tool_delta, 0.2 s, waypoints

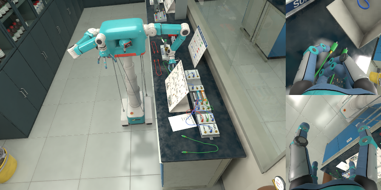R -382 936 1238, 0 100 0, 100 0 3, 126, tips 0 -73 123, 72 0 123, 0 72 123, -72 0 123. L 216 1340 1530, 4 70 -71, 6 -71 -70, 0, tips 0 -18 96, 20 0 124, 0 17 68, -20 0 123. Base. Camera 2226, -6 74 67, 100 8 0

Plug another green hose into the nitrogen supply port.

R500500500t500500500 L498499509t500494489i501500500m500501511r500500500 B500500500
